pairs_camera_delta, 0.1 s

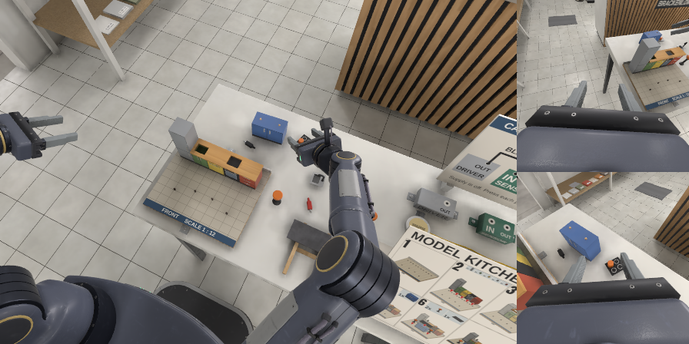R 127 -100 902, -30 -43 85, 93 -34 16, 64. L -474 -107 774, 58 -28 76, 70 65 -30, 59. Base. Camera 1687, 0 -42 -91

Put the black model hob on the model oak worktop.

R: position x=+11 y=+7 z=+25 rotation rx=+1.4 ry=+0.7 rz=+2.3 | L: position x=+0 y=+0 z=+0 | base forward=+0 left=+0 turn_left=+0.0
